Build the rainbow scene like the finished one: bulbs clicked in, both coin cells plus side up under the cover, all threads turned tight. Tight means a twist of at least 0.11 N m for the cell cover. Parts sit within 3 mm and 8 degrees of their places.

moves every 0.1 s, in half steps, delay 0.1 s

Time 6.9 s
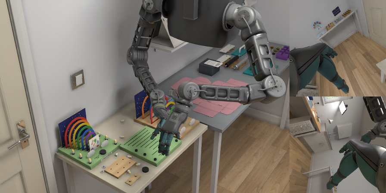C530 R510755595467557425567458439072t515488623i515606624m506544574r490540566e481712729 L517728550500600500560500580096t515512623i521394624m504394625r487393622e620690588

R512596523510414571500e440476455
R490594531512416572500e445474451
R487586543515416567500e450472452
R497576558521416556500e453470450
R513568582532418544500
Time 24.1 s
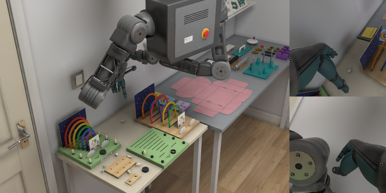C530 R450710711421561503443425533011t515529624i515565626m506544574r490540566e589713687 L459759709514599491540485410096t515512623i521394624m504394625r487393622e436699603

B498507443
B498506447
B498506452
B498505457
B498504462
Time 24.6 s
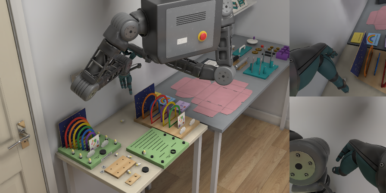C530 R460710723423561518451425543011t515529624i515565626m506544574r490540566e592713672 L468759720512599488522485403096t515512623i521394624m504394625r487393622e425699620

B498503467
B499503472
B499502477
B499501483
B499501489
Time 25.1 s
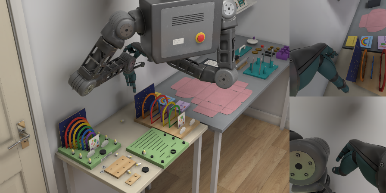C530 R466710729425561526455425548011t515529624i515565626m506544574r490540566e592713664 L474759725511599487512486402096t515512623i521394624m504394625r487393622e421699631

hold
hold
L500500500
hold
hold
hold
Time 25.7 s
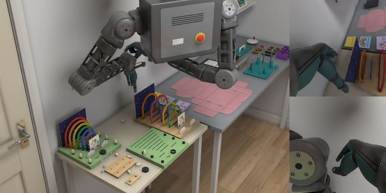C530 R467710729426561527456425549011t515529624i515565626m506544574r490540566e592713662 L475759726511599487510486402096t515512623i521394624m504394625r487393622e420699633

hold
Li499500500m500510500r500504501
Li497500500m500534493r500524499
Li495500500m501555471r501557481
Li495500500m502548457r502559455
Lm502526462r503537450
Lm501507480
